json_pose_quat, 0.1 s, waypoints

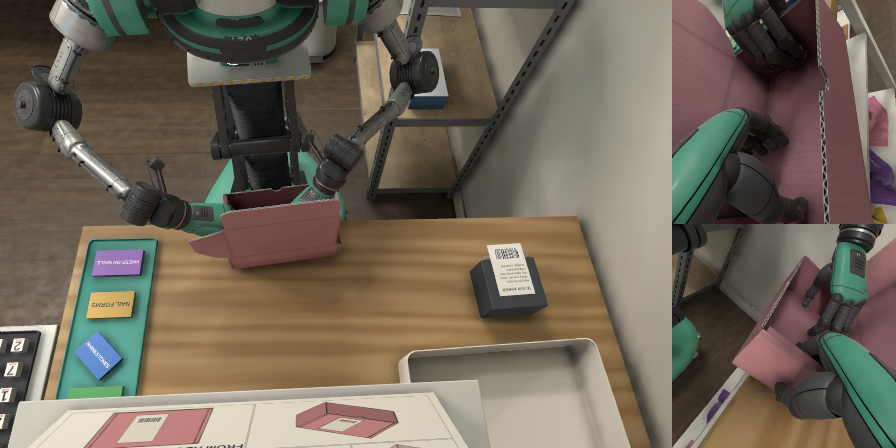R 392 -96 810, 0 6 -100, -4 100 6, 4, tips 16 51 121, 21 69 124, 4 70 124, -12 71 121, -27 81 109. L 404 86 799, 15 5 -99, -49 87 -3, 62, tips 14 -7 124, 20 -83 125, 4 -86 125, -12 -86 121, -28 -88 110. Base. Camera 818 50 1696, -42 11 -90, 15 99 5
{"right": {"position": [0.392, -0.096, 0.810], "rotation": [0.001, -0.022, 0.999, 0.028], "gripper": 0.004, "thumb": [0.016, 0.051, 0.121], "index": [0.021, 0.069, 0.124], "middle": [0.004, 0.070, 0.124], "ring": [-0.012, 0.071, 0.121], "little": [-0.027, 0.081, 0.109]}, "left": {"position": [0.404, 0.086, 0.799], "rotation": [0.078, -0.256, 0.963, 0.005], "gripper": 0.062, "thumb": [0.014, -0.007, 0.124], "index": [0.020, -0.083, 0.125], "middle": [0.004, -0.086, 0.125], "ring": [-0.012, -0.086, 0.121], "little": [-0.028, -0.088, 0.110]}, "base": [0.000, 0.000, 0.000]}

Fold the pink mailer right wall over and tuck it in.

{"right": {"position": [0.393, -0.090, 0.817], "rotation": [0.004, -0.022, 0.999, 0.025], "gripper": 0.000, "thumb": [0.020, 0.086, 0.098], "index": [0.021, 0.053, 0.119], "middle": [0.004, 0.063, 0.122], "ring": [-0.012, 0.066, 0.120], "little": [-0.028, 0.080, 0.109]}, "left": {"position": [0.402, 0.086, 0.787], "rotation": [0.071, -0.255, 0.964, 0.013], "gripper": 0.063, "thumb": [0.016, -0.011, 0.125], "index": [0.023, -0.092, 0.126]}}
